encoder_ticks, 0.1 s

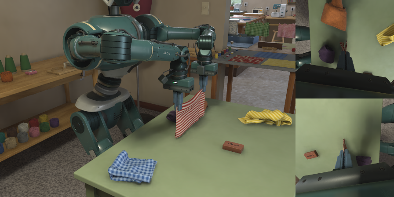R joints 100 28 -105 114 94 -76 -5, 378 -65 941, 0 2 -100, -100 0 0, 3. L joints 84 50 -86 122 -94 92 161, 375 179 944, -1 1 -100, 100 0 -1, 2. Torso joints 395. Base. Camera 849 -977 1362, -52 78 -35, 83 55 -2
3186,2369,855,3349,3116,1183,1988,3,2998,2622,1068,3434,981,3091,3883,2,395,0,0,2048

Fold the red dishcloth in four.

3176,2368,852,3345,3117,1185,1985,0,2987,2623,1063,3435,978,3087,3884,0,395,0,0,2048
